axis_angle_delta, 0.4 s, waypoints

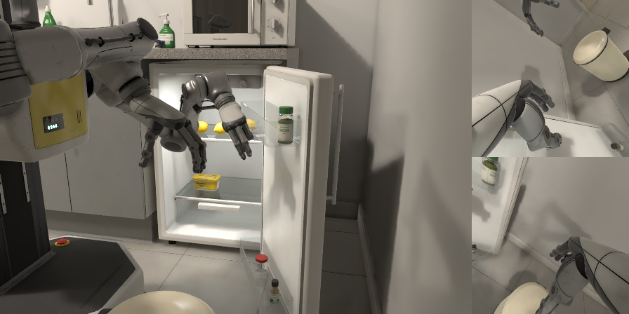R 478 -140 679, 0 0 -100, 100 0 0, 104, tips 9 -10 133, 25 112 135, 7 113 135, -11 113 131. L 553 226 616, 39 9 -92, -38 92 -7, 53, tips 13 -16 134, 26 -85 135, 7 -86 135, -11 -44 71. Camera 787 -886 909, -22 94 -26, 97 22 0

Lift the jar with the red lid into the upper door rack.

right position: 0.0 0.0 0.0
left position: -1.4 4.2 -14.8; rotation: 1.00 0.02 -0.03 3.3; gripper: 5.3; thumb: 0.0 0.0 0.0; index: 0.0 0.1 0.0; middle: 0.0 0.0 0.0; ring: 0.0 0.0 0.0
